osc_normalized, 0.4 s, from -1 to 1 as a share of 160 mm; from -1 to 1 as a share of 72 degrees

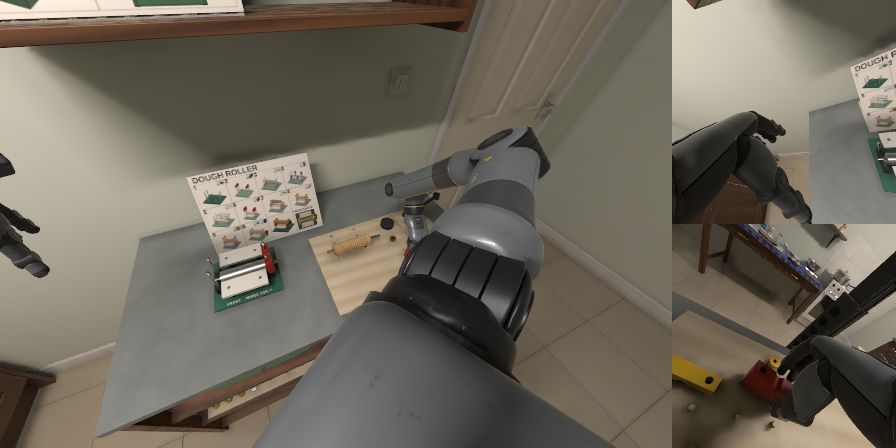R 168 -624 60, 0 0 -100, -69 72 0, 36, tips 16 21 123, 26 73 125, 6 73 125, -13 40 67. L 604 58 430, 0 0 -100, -100 0 0, 96, tips 17 13 122, 29 -106 123, 6 -107 125, -18 -107 121. Base. Head -53 47. Camera 98 -64 711, 41 -54 -73, -80 -61 0

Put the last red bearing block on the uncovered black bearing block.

[-0.003, -0.002, -0.017, 0.000, 0.000, 0.000, 0.26, 0.000, 0.000, 0.000, 0.000, 0.000, 0.000, 0.000, 0.000, 0.000, 0.000, 0.000, 0.000, 0.000, 0.000, 0.000, 0.000, 0.000, 0.000, -1.00, 0.000, 0.000, 0.000, 0.000, 0.000, 0.000, 0.000, 0.000, 0.000, 0.000, 0.000, 0.000, 0.000, 0.000, 0.000, 0.000, 0.000]
